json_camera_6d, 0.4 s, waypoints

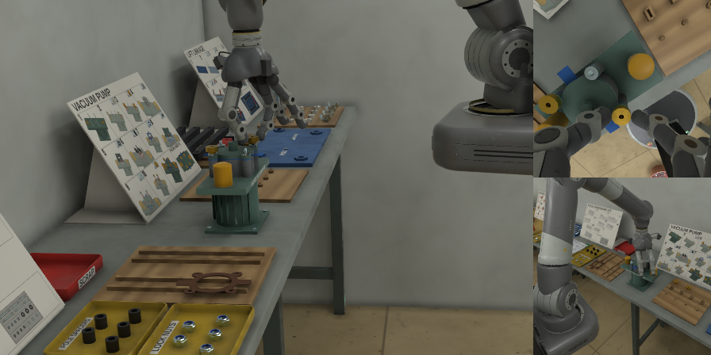R -29 -95 1631, 5 96 27, 76 -22 61, 25, tips 0 -26 176, 30 112 167, 0 22 178, -30 111 167. Base. Camera 541, -6 -96 -27
{"arm": {"position": [-0.029, -0.095, 1.631], "rotation": [-0.642, -0.177, 0.746, 0.765, -0.216, 0.607], "gripper": 0.025, "thumb": [0.000, -0.026, 0.176], "index": [0.030, 0.112, 0.167], "middle": [0.000, 0.022, 0.178], "ring": [-0.030, 0.111, 0.167]}, "base": [0.000, 0.000, 0.000]}

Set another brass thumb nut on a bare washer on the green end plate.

{"arm": {"position": [-0.030, -0.096, 1.631], "rotation": [-0.998, 0.042, 0.048, 0.034, -0.276, 0.960], "gripper": 0.025, "thumb": [0.000, -0.026, 0.176], "index": [0.030, 0.121, 0.160], "middle": [0.000, 0.022, 0.177], "ring": [-0.030, 0.121, 0.160]}, "base": [0.000, 0.000, 0.000]}
